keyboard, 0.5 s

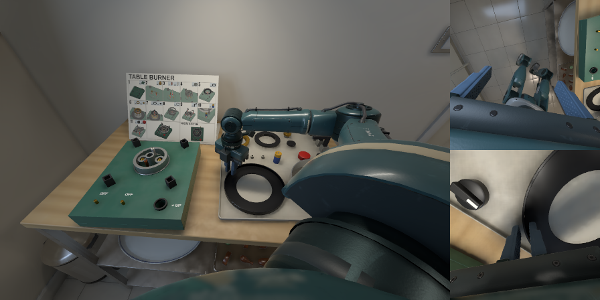R 21 460 434, -1 100 0, 78 1 -63, 16. L -373 125 -38, -1 100 0, 49 0 87, 110. Base. Head -41 40. Camera 1335, 0 64 77, 100 0 0

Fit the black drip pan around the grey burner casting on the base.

R> f3 x16
